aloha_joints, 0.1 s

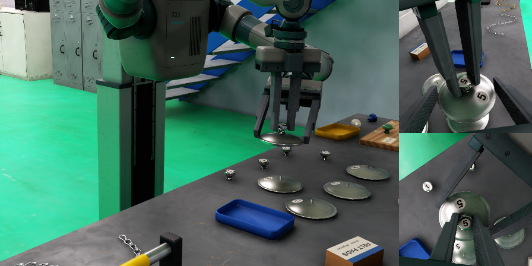R joints -56 146 39 85 124 -66 72, 678 -319 137, 0 0 -100, 65 76 0, 25. L joints 71 0 -75 79 -118 40 6, 677 -318 116, 29 -82 -50, -94 -34 0, 97. Torso joints 653. Camera 1195 -1265 413, -60 76 -27, 78 63 4
[1.242, -0.001, -1.303, 1.380, -2.053, 0.706, 0.113, 0.76, -0.970, 2.555, 0.686, 1.483, 2.156, -1.159, 1.251, 0.20, 0.653]

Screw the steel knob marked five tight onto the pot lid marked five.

[1.243, -0.001, -1.304, 1.381, -2.057, 0.708, 0.116, 0.68, -0.954, 2.569, 0.650, 1.486, 2.184, -1.137, 1.855, 0.15, 0.653]
